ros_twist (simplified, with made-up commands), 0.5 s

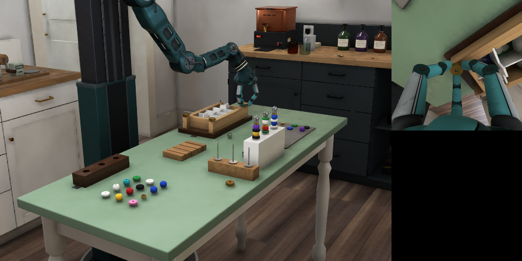R 253 479 80, 0 -1 -100, -89 -46 1, 21, tips 0 -20 152, 16 9 151, -16 9 152. Base. Camera 1353 -1413 644, -56 77 -30, 81 58 -2

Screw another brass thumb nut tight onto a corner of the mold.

twist: {linear: {x: -0.001, y: 0.000, z: 0.000}, angular: {x: -0.01, y: 0.00, z: -1.89}}
gripper: {position: 0.020}
thumb: {thumb_x: 0.000, thumb_y: -0.020, thumb_z: 0.008}
index: {index_x: 0.026, index_y: 0.014, index_z: 0.012}
middle: {middle_x: -0.027, middle_y: 0.015, middle_z: 0.013}
cmd_vel: {linear: {x: 0.000, y: 0.000}, angular: {z: 0.000}}
